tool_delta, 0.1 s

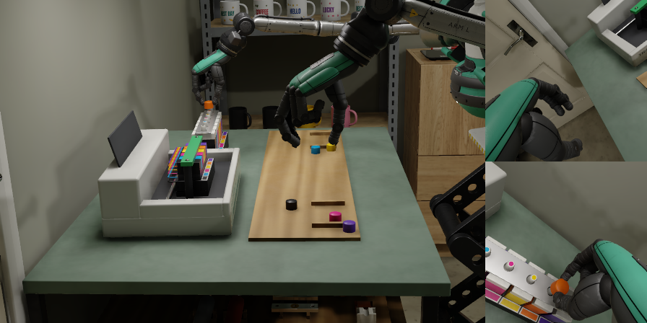R -108 378 1805, 1 100 -2, -100 1 5, 9, tips 15 30 124, 15 62 125, 7 45 62, -10 43 56, -22 41 51. L 98 280 1031, 0 100 0, 100 0 -9, 43, tips 15 -18 125, 24 -76 125, 6 -76 125, -10 -40 66, -21 -39 59. Base. Camera 528, -1 29 96, 100 4 0

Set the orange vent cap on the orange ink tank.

R500500515500500500491t501517495i503484495m500499501r500500500l501499501 L500500500500500500499t500500500i499500500m500499500r500500500l500500500 B500500500
